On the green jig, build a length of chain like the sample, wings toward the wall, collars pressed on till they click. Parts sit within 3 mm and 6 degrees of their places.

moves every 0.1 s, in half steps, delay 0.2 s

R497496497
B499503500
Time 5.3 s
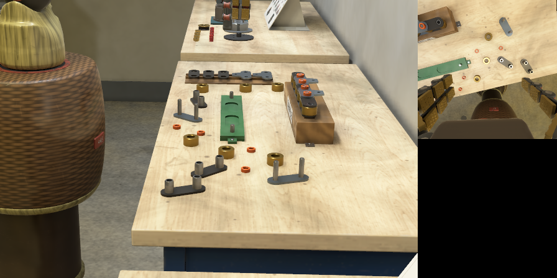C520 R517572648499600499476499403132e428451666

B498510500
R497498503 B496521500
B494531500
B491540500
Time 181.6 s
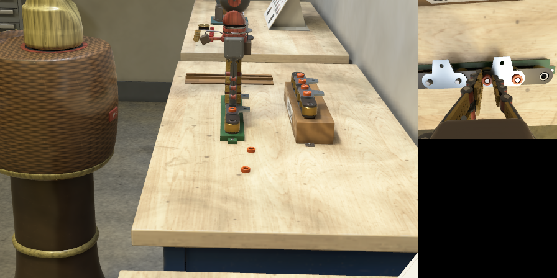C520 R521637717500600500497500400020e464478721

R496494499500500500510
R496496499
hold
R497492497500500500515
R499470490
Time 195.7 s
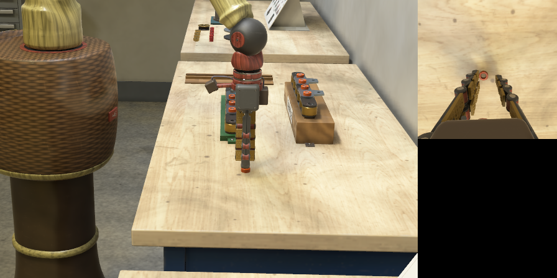C520 R524644625500600500497500400035e466499670

R501504510
R503514517
R501522516
R499518507499500499474
R499510501
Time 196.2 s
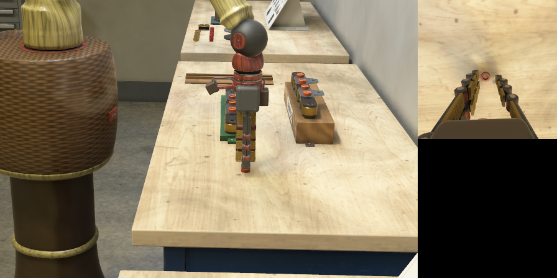C520 R524646626500600500496500400035e467499671

hold
hold
hold
hold
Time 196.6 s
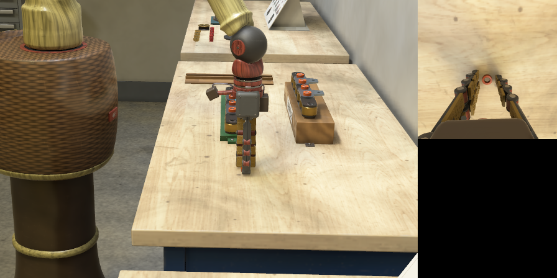C520 R525649627500600500496500400035e468501670

hold
hold
hold
hold
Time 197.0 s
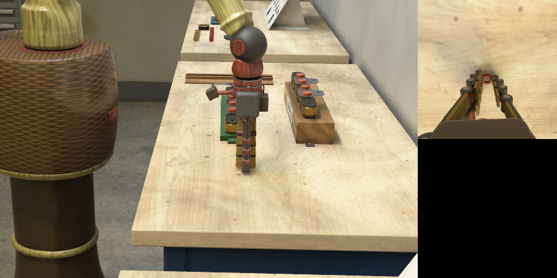C520 R525649627500600500496500400020e468501670

R497492503
R497468506
R499440513
R498414541
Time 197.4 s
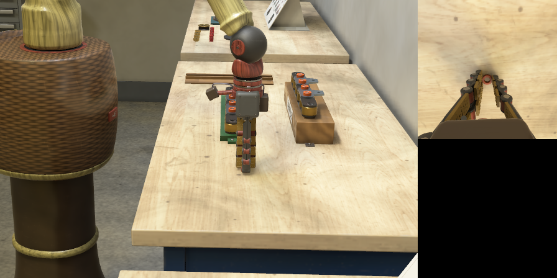C520 R525648627500600500496500400020e468501671

R497408574
R495420606501500501500
R495440626
R493460639
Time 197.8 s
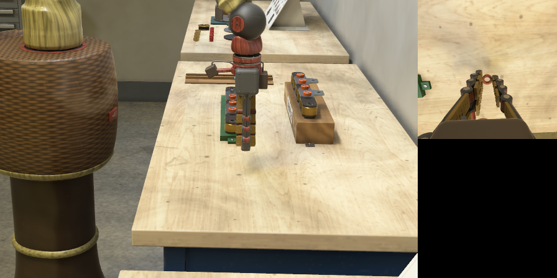C520 R524635634501600499496499400020e463489678

R495470640
R495480643
R493486644
R493490644
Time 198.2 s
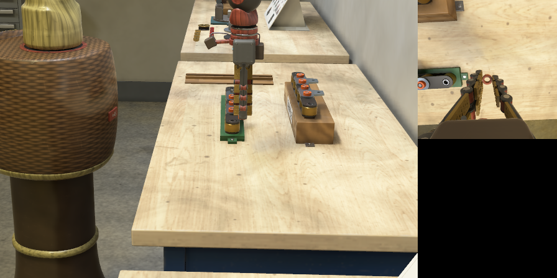C520 R524625660501600499497499400020e460478693

R492494643
R492498643
R493498641
R493498641
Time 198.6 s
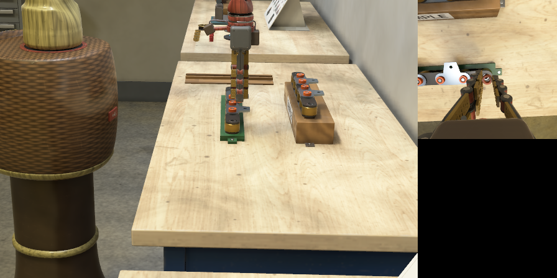C520 R523623688500600499497499400020e458473708

R493498641
R492500643
R493502641
R492508634
